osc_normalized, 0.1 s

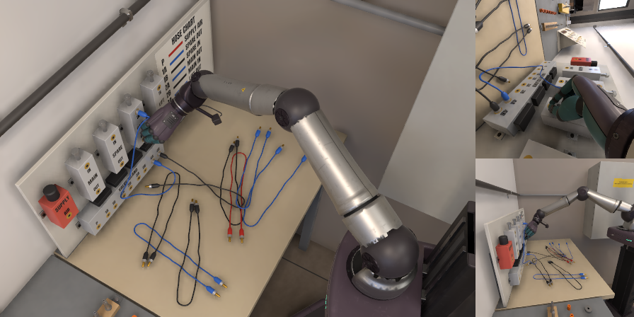R 730 -268 196, 72 -5 -70, 7 100 1, 0, tips 15 40 123, 17 52 126, 7 44 68, -10 41 60, -21 40 55. Base. Camera 245 507 1280, 16 -57 -80, -96 -27 0

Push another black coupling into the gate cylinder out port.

[0.000, 0.000, 0.000, 0.000, 0.000, 0.000, 1.00, 0.000, 0.000, 0.000, 0.000, 0.000, 0.000, 0.000, 0.000, 0.000, 0.000, 0.000, 0.000, 0.000, 0.000, 0.000, 0.000, 0.000, 0.000]
